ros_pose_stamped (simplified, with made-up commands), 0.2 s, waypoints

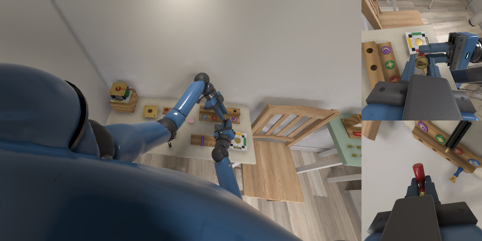R 535 -54 925, 96 5 -28, -23 69 -68, 18. L 550 -18 955, -22 -73 -65, -97 16 16, 29. Base. Camera 89 27 1644, 43 19 -88, 41 -91 0
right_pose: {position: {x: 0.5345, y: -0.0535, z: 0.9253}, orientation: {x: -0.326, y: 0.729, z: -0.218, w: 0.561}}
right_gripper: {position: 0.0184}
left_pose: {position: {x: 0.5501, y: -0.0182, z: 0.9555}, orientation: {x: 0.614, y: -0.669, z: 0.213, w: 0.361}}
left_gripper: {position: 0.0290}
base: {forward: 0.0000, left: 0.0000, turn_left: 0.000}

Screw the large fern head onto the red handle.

right_pose: {position: {x: 0.5350, y: -0.0533, z: 0.9255}, orientation: {x: -0.326, y: 0.731, z: -0.219, w: 0.559}}
right_gripper: {position: 0.0000}
left_pose: {position: {x: 0.5494, y: -0.0186, z: 0.9561}, orientation: {x: 0.424, y: -0.802, z: 0.299, w: 0.295}}
left_gripper: {position: 0.0247}
